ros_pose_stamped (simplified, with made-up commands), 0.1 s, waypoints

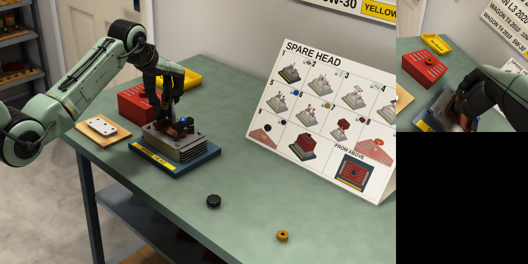R 722 204 138, 0 -1 -100, 97 25 0, 15, tips 21 40 148, 31 73 149, 7 75 149, -13 49 72. Base. Camera 111 -810 785, 49 69 -53, 81 -58 0
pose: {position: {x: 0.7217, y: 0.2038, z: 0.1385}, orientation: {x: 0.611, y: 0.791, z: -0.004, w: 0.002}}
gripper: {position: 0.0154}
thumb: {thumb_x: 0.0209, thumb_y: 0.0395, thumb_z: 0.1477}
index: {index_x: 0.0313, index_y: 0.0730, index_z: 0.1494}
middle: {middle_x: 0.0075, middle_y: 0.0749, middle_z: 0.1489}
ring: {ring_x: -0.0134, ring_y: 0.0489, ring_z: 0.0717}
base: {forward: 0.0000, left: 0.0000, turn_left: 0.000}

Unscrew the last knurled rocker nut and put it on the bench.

pose: {position: {x: 0.7230, y: 0.2021, z: 0.1395}, orientation: {x: 0.433, y: 0.902, z: -0.001, w: -0.003}}
gripper: {position: 0.0009}
thumb: {thumb_x: 0.0203, thumb_y: 0.0575, thumb_z: 0.1413}
index: {index_x: 0.0292, index_y: 0.0625, index_z: 0.1459}
middle: {middle_x: 0.0074, middle_y: 0.0657, middle_z: 0.1451}
ring: {ring_x: -0.0135, ring_y: 0.0502, ring_z: 0.0682}
